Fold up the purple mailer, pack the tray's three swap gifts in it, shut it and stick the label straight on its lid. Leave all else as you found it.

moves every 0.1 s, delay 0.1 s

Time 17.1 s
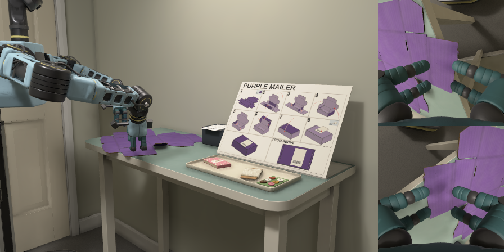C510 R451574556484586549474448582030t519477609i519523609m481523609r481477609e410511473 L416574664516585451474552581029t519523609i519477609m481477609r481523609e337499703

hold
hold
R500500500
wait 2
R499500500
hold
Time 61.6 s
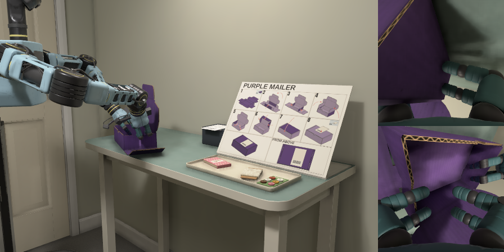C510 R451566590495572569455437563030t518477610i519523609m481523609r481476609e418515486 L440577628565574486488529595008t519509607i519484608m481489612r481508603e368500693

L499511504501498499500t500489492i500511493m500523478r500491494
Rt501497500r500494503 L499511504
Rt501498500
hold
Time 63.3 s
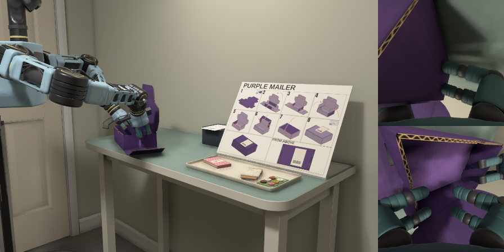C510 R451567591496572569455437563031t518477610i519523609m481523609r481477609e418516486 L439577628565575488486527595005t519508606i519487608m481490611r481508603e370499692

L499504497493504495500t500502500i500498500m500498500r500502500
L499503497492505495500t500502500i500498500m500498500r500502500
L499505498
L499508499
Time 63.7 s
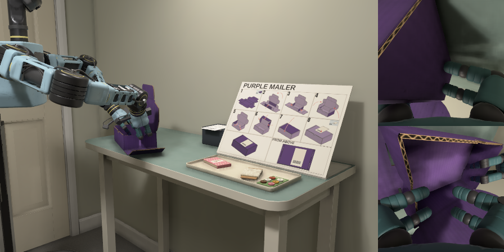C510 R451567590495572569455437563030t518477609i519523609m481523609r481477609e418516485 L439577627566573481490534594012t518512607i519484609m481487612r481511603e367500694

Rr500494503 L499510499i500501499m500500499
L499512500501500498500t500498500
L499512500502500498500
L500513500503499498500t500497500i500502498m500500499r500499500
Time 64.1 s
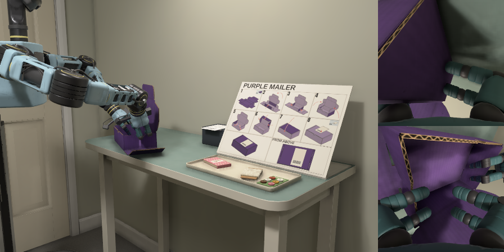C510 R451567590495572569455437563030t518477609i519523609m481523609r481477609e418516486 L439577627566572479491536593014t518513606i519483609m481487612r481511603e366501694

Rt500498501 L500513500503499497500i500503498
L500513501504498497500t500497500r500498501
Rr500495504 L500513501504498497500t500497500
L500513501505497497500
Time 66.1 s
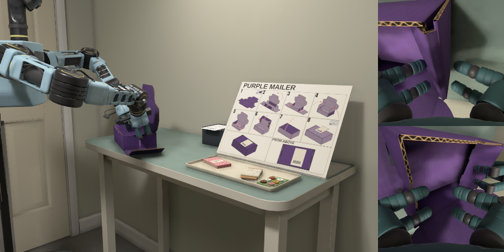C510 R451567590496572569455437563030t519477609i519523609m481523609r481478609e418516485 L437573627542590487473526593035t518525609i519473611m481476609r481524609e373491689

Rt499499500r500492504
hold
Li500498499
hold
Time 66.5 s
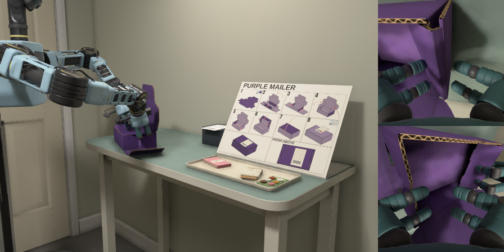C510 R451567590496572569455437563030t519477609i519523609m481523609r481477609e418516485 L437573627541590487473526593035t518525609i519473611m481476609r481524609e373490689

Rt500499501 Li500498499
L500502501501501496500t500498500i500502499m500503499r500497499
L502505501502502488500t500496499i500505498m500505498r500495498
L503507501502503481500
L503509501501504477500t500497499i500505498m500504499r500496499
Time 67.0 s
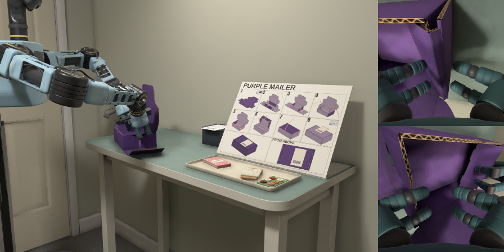C510 R451567590496572569455437563030t519477609i519523609m481523609r481477609e418516485 L438573627546588487475526593031t518522608i519475610m481479608r481521608e372492690

Rr500492505 L503508501498505477500t500497499i500505498m500504499r500496499
L503508501496507480500t500497499i500505498m500504499r500496499
L502507500496506485500t500496499i500505497m500504498r500495498
L501506500t500496499i500505497m500505498r500495498
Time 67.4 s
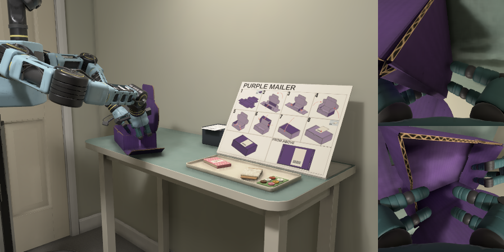C510 R451567590496572569455437563030t519477609i519523609m481523609r481477609e418516485 L439575627563576484486531594024t518519607i519478608m481483607r481517607e368498693

Rt500499501 L500505500498503496500t500496499i500506497m500505498r500495498
L500504500498502498500t500496499i500506498m500505499r500495499
L499504501t500497499i500506498m500505498r500495498
Rr500492504 L499506501500500499500t500497499m500505498r500495498
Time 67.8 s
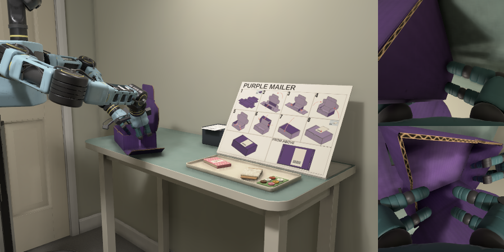C510 R451567590496572569455437563030t519477609i519523609m481523609r481477609e418516485 L439576627567571479492535593015t518515606i519483606m481487606r481513606e366502695

L500508501502499500500i500504498r500494497
L499509501504497501500t500498499i500504498m500505497
L499510501505497501500t500498499m500505497r500494497
L500510501506496501500t500498499i500504499m500506497
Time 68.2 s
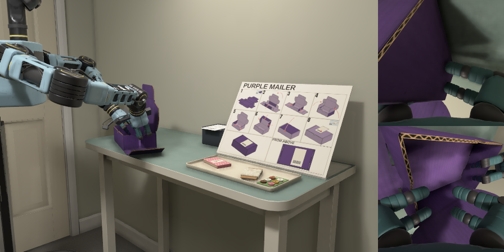C510 R451566590496572569455437563030t519477609i519523609m481523609r481477609e418516486 L439577627567573483489533594009t518512606i519487605m481488606r481512605e367501694

L500510501505497500500i500504498m500506496r500494497
L500509500504497500500t500498498m500507496r500494497
L501509500t500498498i500504497r500493496
L501509500502499498500t500497498i500505497m500507495
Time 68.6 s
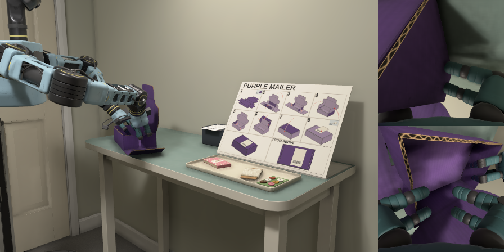C510 R451567590496572569455437563030t519477609i519523609m481523609r481477609e418516486 L439578627565575488484528595007t518512606i519488604m481489605r481511604e370501692

Lm500508495r500492496
Lt500497497i500505497m500508494
Li500506496m500509494
Lt500496497r500491495
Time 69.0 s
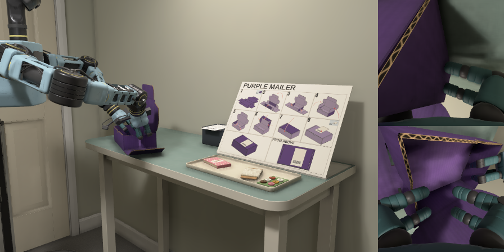C510 R451566590496572569455437563030t519477609i519523609m481523609r481477609e418516486 L439578627565575490484527595006t518511606i519488604m481489605r481511604e370501692

Rr500492503 Lt500497498i500505497m500507495r500493496
L500507500499502497500t500499499i500501499m500502498r500498499
L500507501498503497500t500499500i500501500m500501500r500499500
L500508501497504496500i500501500m500501500
L500510501t500499500i500501500m500501500r500499500
L500511501r500499500
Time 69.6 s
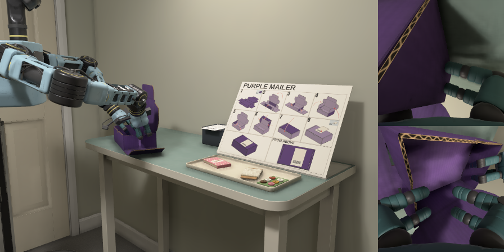C510 R451566590496572569455437563030t519477609i519523609m481523609r481476609e418516486 L439578627565575487485529594008t518512606i519488605m481488606r481511604e369501693

L500512501i500501499
Rr500493503 L500512501500501497500e501506499
L501512502501500497500m500502499e502508498
L501512502502500496500i500502499r500498500e502509498
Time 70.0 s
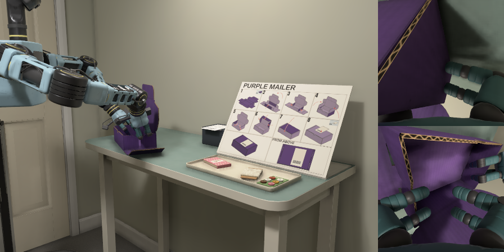C510 R451566590496572569455437563030t519477609i519523609m481523609r481476609e418516486 L439578627564575486485530594008t518512606i519487605m481488606r481512604e369501692

Rr500494503 L501511502503500496500t500503500i500498499m500498499r500502500
Rr500494504 L501509501i500497499m500497499r500503501
L501506501502500496500t500506500i500494499m500494499r500506501
L501500502502499499500t500508501i500491502m500492501r500509503
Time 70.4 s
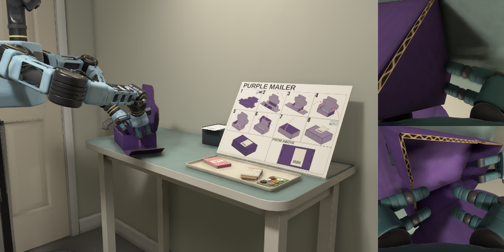C510 R451566590496572569455437563030t519477609i519523609m481523609r481476609e418516486 L439578627563576488484528595011t518514606i519486604m481487606r481513604e371500692

Rt500498500 L500494503502498502500t500510502i500488504m500492503r500511504
L499490502501498508500t500506502i500488505m500493503
L498487501499498514500i500490504r500504502
L496485499496499519500i500492503r500501501
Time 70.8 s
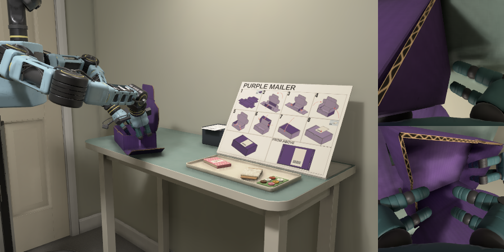C510 R451567590496572569455437563030t518477609i519523609m481523609r481477609e418516485 L439578627561579491480525595031t518524608i519476607m481479607r481523608e372499691

L496485498493499521500i500493502m500498501
Rt500499501 L497488498494500516500m500499501
L498493498
Li500496499
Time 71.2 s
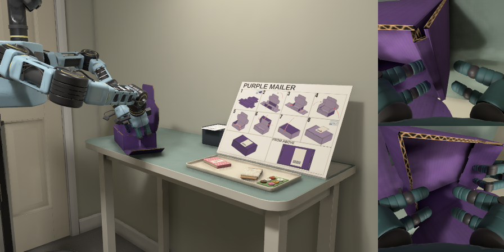C510 R451567590496572569455437563031t518476609i519523609m481523609r481477609e418516485 L437574627544589488474526593035t518524609i519473611m481476609r481524609e373492690

Rr500492504
hold
Li500497499
Rt500499502 L501502501501500496500t500498499i500501499m500503499r500497499
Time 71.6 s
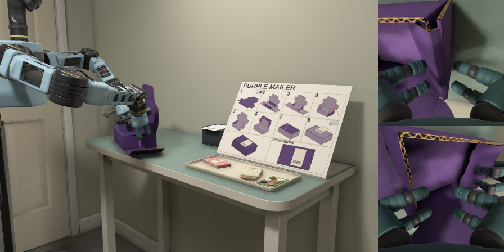C510 R451567590496572569455437563031t518477609i519523609m481523609r481477609e418516485 L437573627541590486473526593035t518524609i519473611m481476609r481524609e373491690

L502504501502501489500t500496499i500505498m500505498r500495498
L503506501502502482500i500505498e492514507
L503507501500504477500i500505498m500504498r500496499e487520510
Rr500492504 L503508501499505477500t500497499i500505498m500504499r500496499
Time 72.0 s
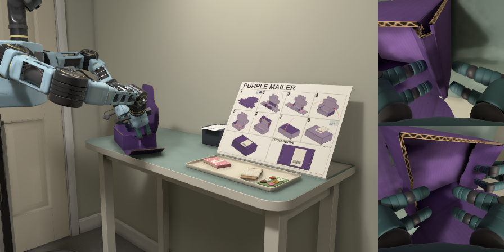C510 R451567590496572569455437563030t518477610i519523609m481523609r481477609e418516485 L438574627548587488476527593030t518521608i519475610m481479608r481521607e372493691

L502507500497506481500t500497499i500505498m500504499r500496499
Rt501499500r500491504 L501506500497505486500t500496499i500505498m500504499r500496499
L501505500498504492500t500496499i500505497m500504499r500495499
L500505500t500496499i500505498m500505499r500495499
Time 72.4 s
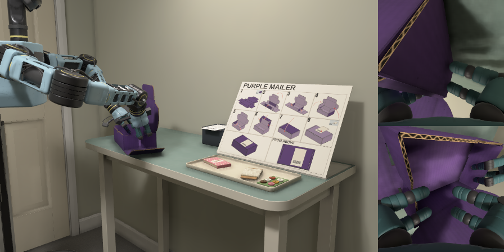C510 R451567590496572569455437563030t519477610i519523609m481523609r481477609e418516485 L439575627565574483488532594022t518518607i519479608m481484607r481516606e367500694

L500504500501500499500t500496499i500506498m500505499r500495499
Lt500496499i500506498m500505498r500495499
L500502500502498500500t500496499i500506498m500506498r500495498
Rt499498501 L500502500502498501500t500496499i500506498m500507497r500494498
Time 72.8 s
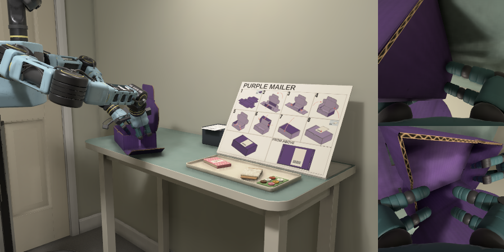C510 R451567590496572569455437563030t520478609i519523609m481523609r481477609e418516485 L439576627567572482490533594013t518513606i519484606m481487606r481512606e367501694

L500502500503498501500i500505498m500507497r500494497
Lt500497499m500507496r500493497
Lt500497498i500504498m500508495r500493496
Lr500492496
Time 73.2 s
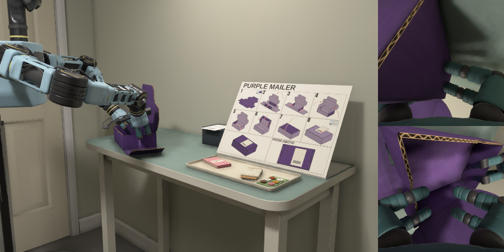C510 R451567590496572569455437563030t519477609i519523609m481523609r481477609e418516485 L439576627567573486487530595007t518511606i519487605m481489606r481511606e368501693

Lt500496498i500505497r500492495
Li500506497m500509494
Lt500496497i500506496m500510493r500491494
Rt500499500 Li500507496
Lt500495496i500507495r500490493
L499502500t500497498i500505497m500509494r500492495
L499503500i500503498m500507495r500493496
L499505500t500499499i500502499m500506496r500495497
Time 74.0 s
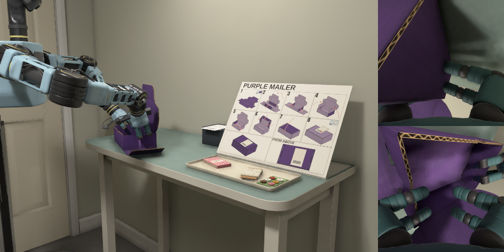C510 R451567590496572569455437563031t518477609i519523609m481523609r481477609e418516485 L439576627567573487487529595006t518511606i519488606m481489606r481511606e368501693

L499507500t500499500i500501500m500505497
L499509500r500496498
L500510500500500500500t500500501i500501500m500504498r500497499
L500511500i500501499
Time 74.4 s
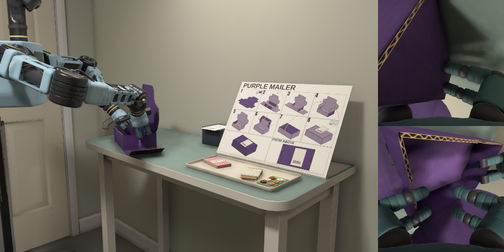C510 R451566590496572569455437563030t518477609i519523609m481523609r481477609e418516485 L439577628567573487487529595007t518511606i519487606m481488607r481511605e368501693

L500512500501499500500m500504498r500498500
Rr500492504 L500513500
L500513500i500501499
L501513500501500498500m500503498
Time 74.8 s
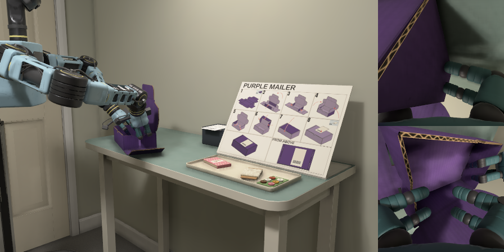C510 R451566590496572569455437563030t518477609i519523609m481523609r481476609e418516486 L439578627565575488485529595008t518511607i519487606m481488607r481511605e369501692

Rr500493503
L501512501502500497500
Rt500499501
hold
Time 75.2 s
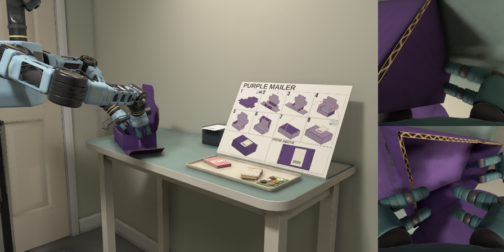C510 R451566590496572569455437563030t518477609i519523609m481523609r481476609e418516486 L439578627564576488484529594008t518511607i519487606m481488607r481511605e370501692

hold
Rr500494503 L501511501500502495500i500499500m500503499r500499501
L501511501498503494500t500501500m500502499
Lr500500501
L501512501i500499501m500501500
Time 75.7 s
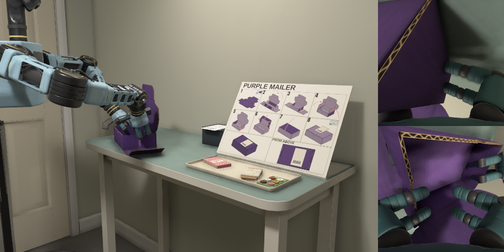C510 R451566590496572569455437563030t518477609i519523609m481523609r481476609e418516486 L439578627564576486485530594009t518512607i519486606m481488607r481511605e369501693

L501513501502501496500t500501501i500499501r500500502
Rr500495503 L501513502504499497500
L501513502505498497500m500501500
L502512502506498496500i500499500
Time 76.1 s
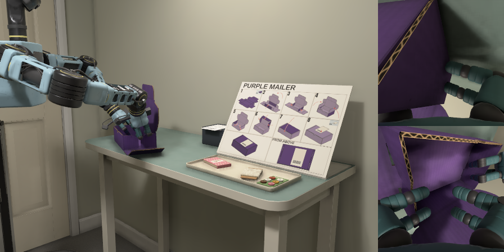C510 R451566590496572569455437563030t518477609i519523609m481523609r481476609e418516486 L439578627564576486485530594011t518513607i519485607m481488607r481512606e369501693

L502512502506498496500
L502512502505498496500m500500499
Rt500499502
hold
